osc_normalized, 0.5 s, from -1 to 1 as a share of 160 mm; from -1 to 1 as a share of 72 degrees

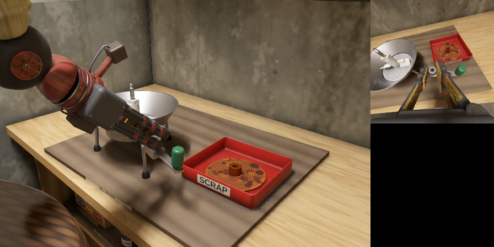R 446 -29 142, 71 -26 -66, -45 -89 -13, 22. Camera -39 -300 405, 84 35 -40, 38 -93 -2

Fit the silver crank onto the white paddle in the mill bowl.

[0.287, 0.297, 0.569, -0.051, 0.025, 0.082, 0.81]
